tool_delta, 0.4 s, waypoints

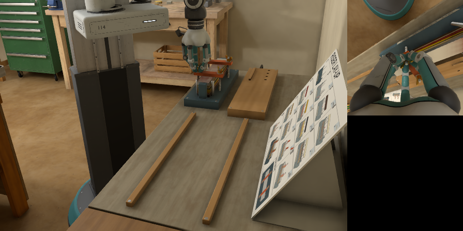R 69 405 1238, 0 100 -1, 97 0 -25, 14, tips 0 -8 146, 10 -3 146, 12 13 146, -10 16 146, -10 -3 147. Camera 491, -2 44 90, 100 5 0

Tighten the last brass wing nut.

R502500500500500526486t500513492i482505488m486488490r510483489l522507485
